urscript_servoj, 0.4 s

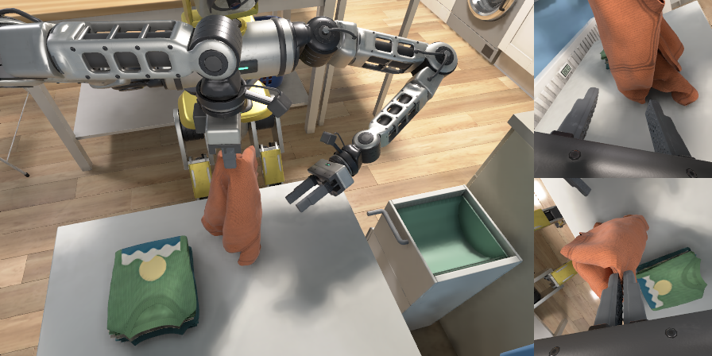R joints 129 23 -98 100 -53 92 -4, 359 -46 1003, 0 0 -100, 98 -19 0, 4. L joints 56 76 -86 132 145 -9 56, 355 91 818, 35 -89 -28, -78 -11 -62, 56. Torso joints 259. Base. Camera 748 -79 1439, -60 15 -79, 24 97 1
servoj([2.2502, 0.4020, -1.7018, 1.7434, -0.9324, 1.6089, -0.0703]) # right
rq_move(246) # right
servoj([0.9718, 1.3216, -1.4935, 2.3046, 2.5353, -0.1561, 0.9767]) # left
rq_move(126) # left
set_torso([0.259])
set_base([0.000, 0.000, 0.0000])

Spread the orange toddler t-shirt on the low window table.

servoj([2.2465, 0.3738, -1.7208, 1.6558, -0.9370, 1.6280, -0.0422]) # right
rq_move(243) # right
servoj([1.1917, 1.3371, -1.7507, 2.3887, 2.5619, 0.0359, 1.2221]) # left
rq_move(136) # left
